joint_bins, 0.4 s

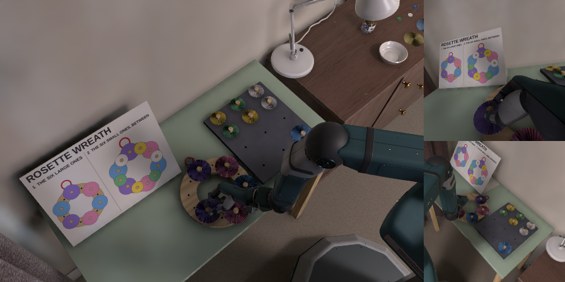R joints -39 87 90 -59 65, 498 410 869, 10 79 -61, 99 -12 1, 4, tips 16 34 124, 16 60 125, 6 45 62. Torso joints 872. Base. Camera 117 671 2132, 40 -28 -87, -59 -81 -1

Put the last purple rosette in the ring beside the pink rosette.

126 133 121 130 129 0 128 128 128 128 128 128 128 128 128 128 128 128 128
